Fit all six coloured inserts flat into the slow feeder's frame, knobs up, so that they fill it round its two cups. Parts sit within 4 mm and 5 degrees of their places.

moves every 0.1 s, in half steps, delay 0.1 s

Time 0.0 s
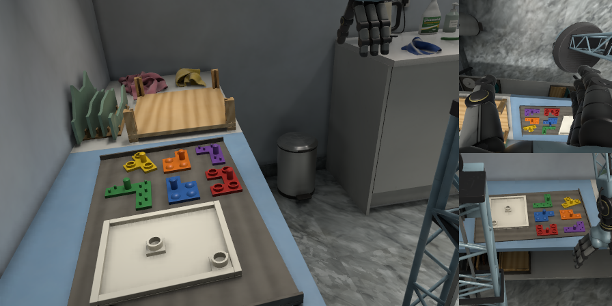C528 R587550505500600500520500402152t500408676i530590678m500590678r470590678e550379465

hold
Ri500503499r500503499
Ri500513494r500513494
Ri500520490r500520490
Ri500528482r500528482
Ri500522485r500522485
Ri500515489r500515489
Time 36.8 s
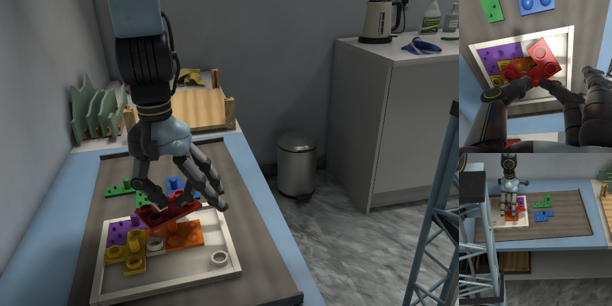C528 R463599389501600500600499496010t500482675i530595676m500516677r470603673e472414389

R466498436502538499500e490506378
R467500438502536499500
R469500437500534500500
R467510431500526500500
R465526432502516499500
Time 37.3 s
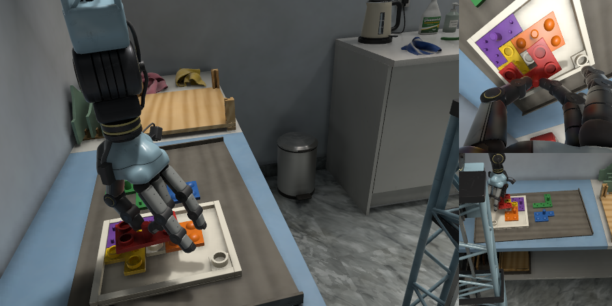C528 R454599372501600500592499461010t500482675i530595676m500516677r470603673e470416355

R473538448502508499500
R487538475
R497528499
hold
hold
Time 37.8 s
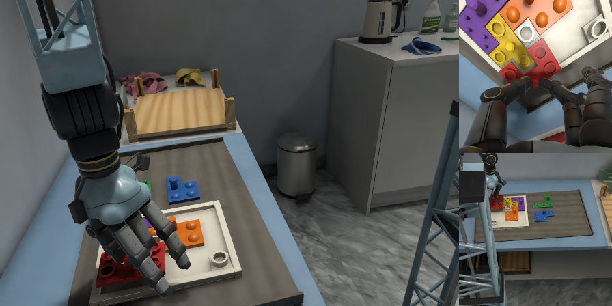C528 R448607361502600501589498454010t500482675i530595676m500516677r470603673e471427337

R499498498
hold
hold
hold
hold
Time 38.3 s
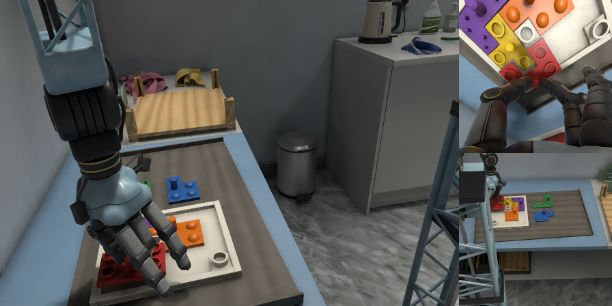C528 R448608361502600500589499454010t500482675i530595676m500516677r470603673e470427338

hold
R500500500
R498506501500498500500
R498510501502496499500
R501514502
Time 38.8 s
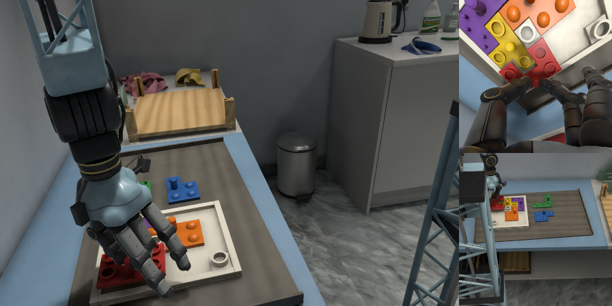C528 R448608361502600501589499455010t500482675i530595676m500516677r470603673e470428338

R500516500
R501516502
R501514502
R498512501
R497510499
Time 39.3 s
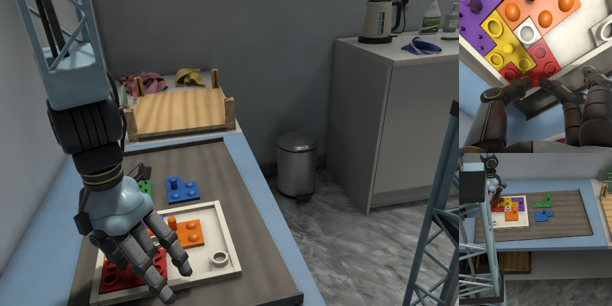C528 R448613361502600501590499456010t500482675i530595676m500516677r470603673e470432337

hold
hold
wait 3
Rt500514494m500477490r500503498
Rt500501500m500499500r500501500
Rt500499500m500501500
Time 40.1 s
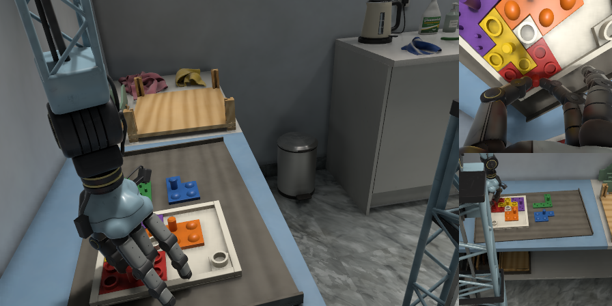C528 R448614361502600501590499456011t500482675i530595676m500516677r470602674e470433337

hold
R500500500t500499499
Ri500502499m500500499
Rt500495500i500505497m500504500r500503498
R500496500t500490500i500515492m500510500r500512492
R500478500t500490501i500520488m500510501r500516488
R499456504t500493501i500519488m500506501r500515489
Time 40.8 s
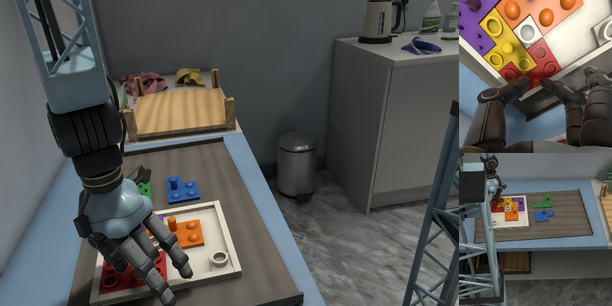C528 R448613361502600501590499456022t500476675i530601673m500522677r470607671e470433337

R493438522500504500500i500514490r500510492
R489436545500510500500t500499500i500509493r500509492
R479458571500522500500i500506495r500505496
R474484592500532500500r500503497
R472498599500536500500
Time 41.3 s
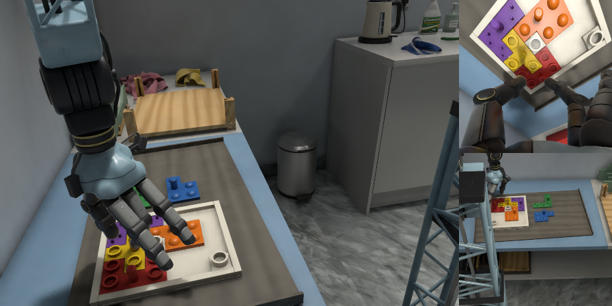C528 R445600370501600501586500448035t500470676i530623659m500528678r470623659e471422339

R471500602500536500500
R472500599500536500500
R472500598501536502500
R474500586501532502500
R479500576501526502500
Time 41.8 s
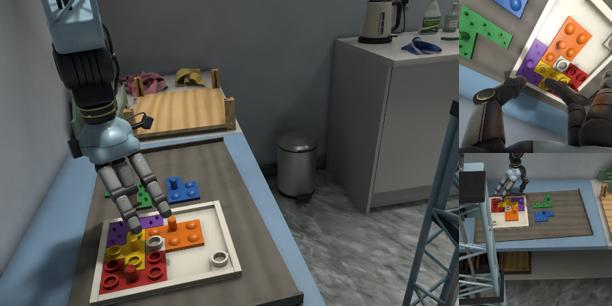C528 R437599397502600500563499422035t500470676i530624657m500528678r470624657e468429351

R486502567501524502500e496550489
R488502555500520500500e503584431
R489502534502514499500
R491498516503506501500
hold
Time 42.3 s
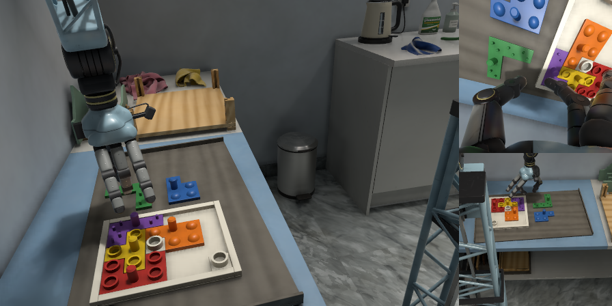C528 R433600413502600500546499411035t500470676i530624657m500528678r470624657e467444345

R499500504501500502500
hold
hold
hold
hold
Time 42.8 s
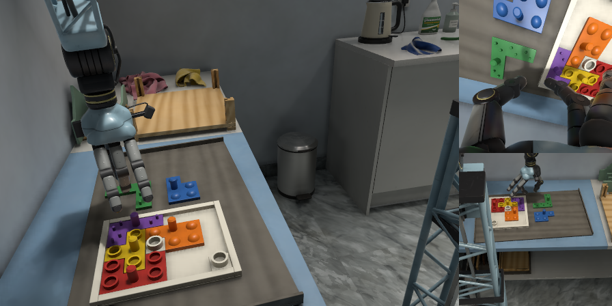C528 R432599414501600500545500411035t500470676i530624657m500528678r470624657e467445345

hold
hold
hold
hold
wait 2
R499504515501502502500
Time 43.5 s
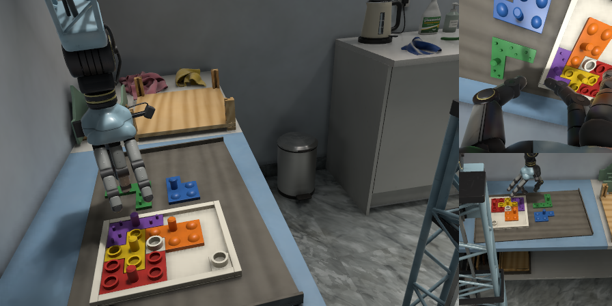C528 R432599414501600500545500411035t500470676i530624657m500528678r470624657e467445345

R496504518
Re509562454
R500500500498500501500
R502500499
hold
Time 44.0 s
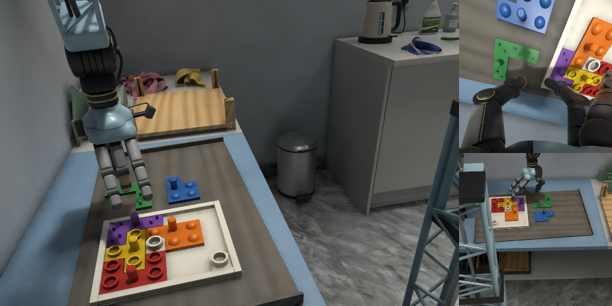C528 R431600416500600500544500410035t500470676i530624657m500528678r470624657e467445347

Re513558436
R499498503
R499498503
R499500503
hold
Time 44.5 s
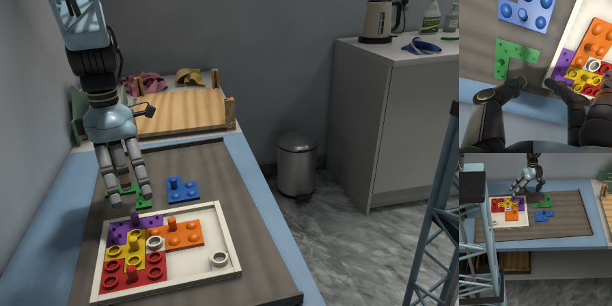C528 R431600417500600500544500410035t500470676i530624657m500528678r470624657e467445348

hold
hold
R499500503
R497500503
hold
Re512560434
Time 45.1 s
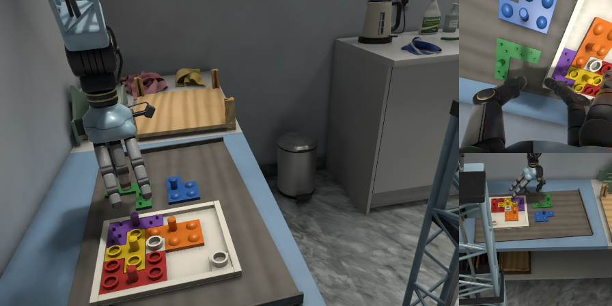C528 R431600417500600500544500410035t500470676i530624657m500528678r470624657e467445348

hold
hold
R497500503501502502500
hold
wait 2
R495498517500472500500
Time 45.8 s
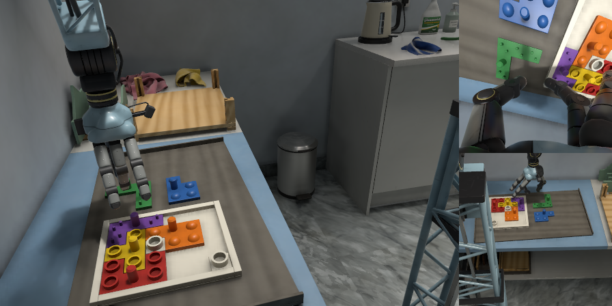C528 R430600418499600500543501410035t500470676i530624657m500528678r470624657e467445349

R491498533500444500500
R489498540500428500500
R490500538500420500500
R491498533500418500500
R491500535500418500500
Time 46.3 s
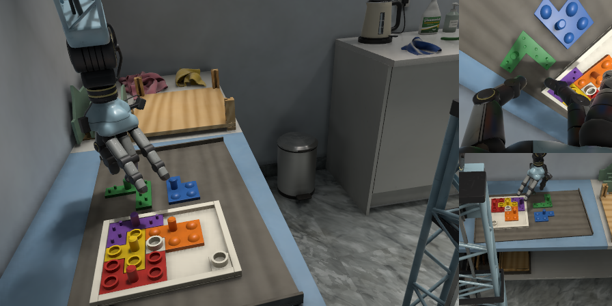C528 R428600425499600500582501443035t500470676i530624657m500528678r470624657e466445357

R491502535500416500500e498514524
R491502535500414500500
R487506535498418501500
R486512543499424503500
R491524539501446502500e503496578
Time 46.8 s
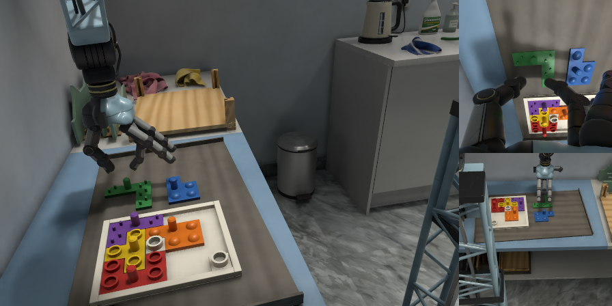C528 R425600435500600500598500519035t500470676i530624657m500528678r470624657e466447368

R494530524501476502500
R495524510
R501514502500500500500
hold
R500500500
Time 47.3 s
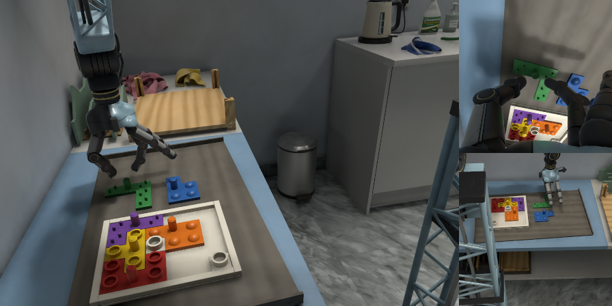C528 R423607441500600500590500543035t500470676i530624657m500528678r470624657e466449379

hold
hold
hold
R502512499t500503500m500496500
R502524499t500504500m500494500
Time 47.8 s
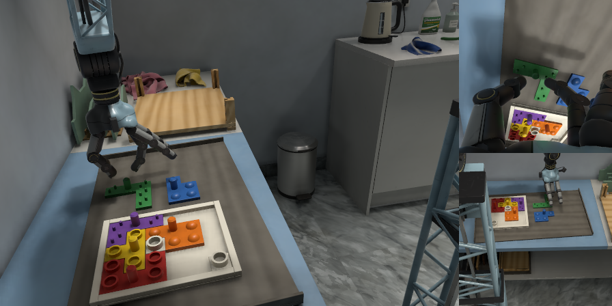C528 R423607441500600500590500543035t500470676i530624657m500528678r470624657e466449379

R503532501t500504500
R500530500t500504500m500494499
R500524500t500504500m500494499
R500516500t500504500m500495500
Rt500504500m500496500
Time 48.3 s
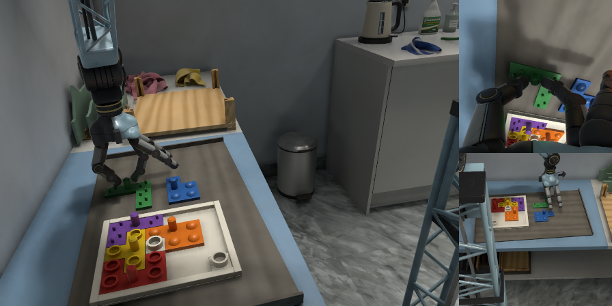C528 R424614441500600500590500543021t500475676i530624657m500520678r470624657e467456381

Rt500504500m500496500
Rt500504500m500499500
Rt500504500m500501500
Rt500505498i500499501m500491496r500499501
Rt500515493i500494505m500473487r500494505
Rt500525487i500493506m500458476r500493506
Rt500527486i500492506m500457474r500492506
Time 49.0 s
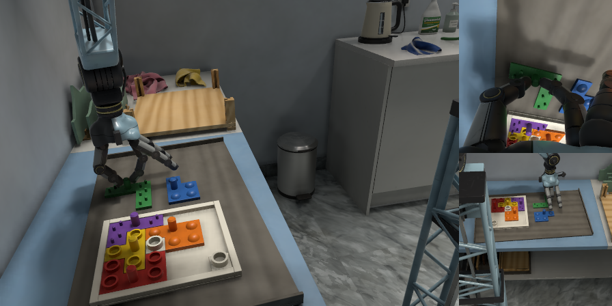C528 R424615441500600500590500543012t500480675i530623658m500516677r470623658e467456381

R500496500i500492506r500492506
R500478500i500492506r500492506
R502454499i500492505r500492505
R512432491i500492505r500492505
R529426479i500492505r500492505e497422467
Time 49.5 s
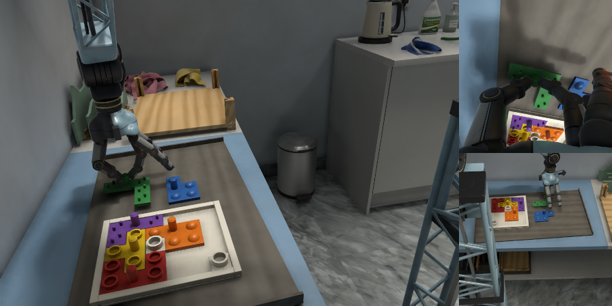C528 R424610441499600500590501543010t500481674i530611668m500515677r470611668e466452380

R551446460499500498500i500492505r500492505e498428460
R571476442499500496500i500492505r500492505e501440468
R579494437i500494503r500493504e503450478
R581498436498500494500e504456482
R583498436e504460488
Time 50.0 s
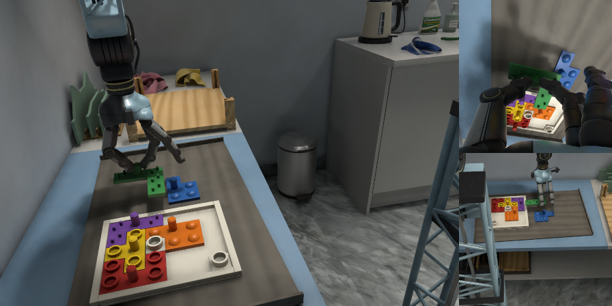C528 R438599430500600500591500542010t500481674i530599675m500515677r470599675e466433373

R583500436499500496500i500498501e505460492
R581500436499502496500e506464500
R580504439e506472511
R571516444499500496500e504486524
R559532453
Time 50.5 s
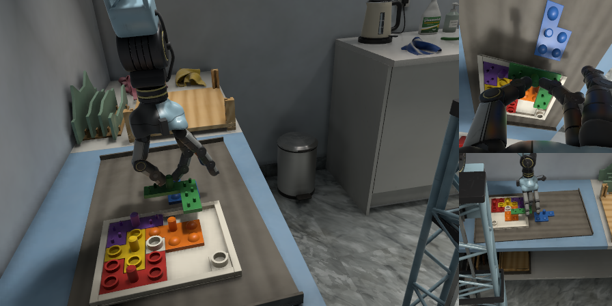C528 R461599413502600499591498542010t500481674i530596676m500515677r470597676e468422374

R534538475
R512534491
R501520497
R501506497
hold
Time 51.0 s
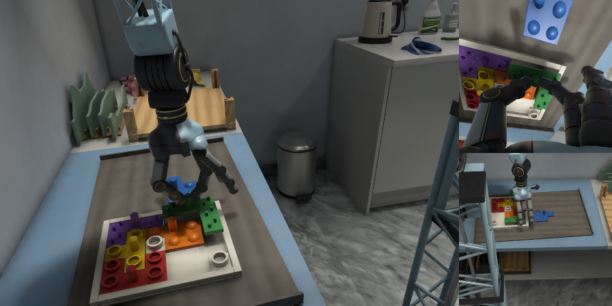C528 R469607407504600499591497542010t500482674i530596676m500515677r470597676e468426380

hold
hold
hold
hold
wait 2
R498508501502502499500
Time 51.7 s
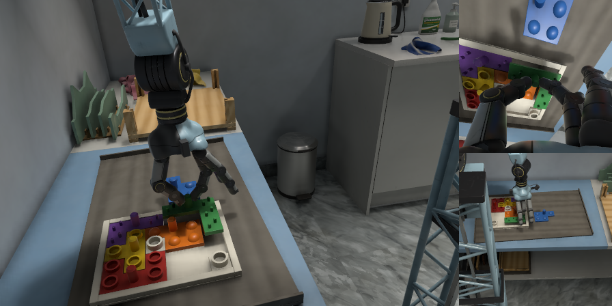C528 R469607407504600499591497542010t500482674i530596676m500515677r470597676e468426380

R499514503504502499500
R501518502
R500518500
R500516500
R500514500
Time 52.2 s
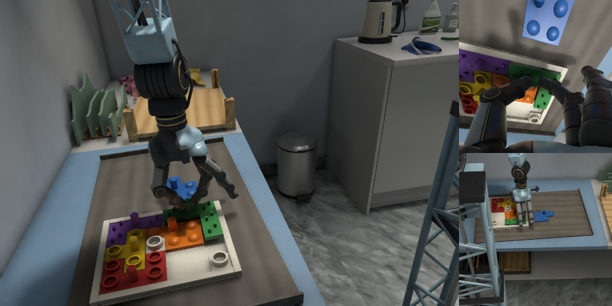C528 R469611407505600500591496541010t500482674i530596676m500515677r470597676e467429379

R500512500
R500510500
hold
hold
hold
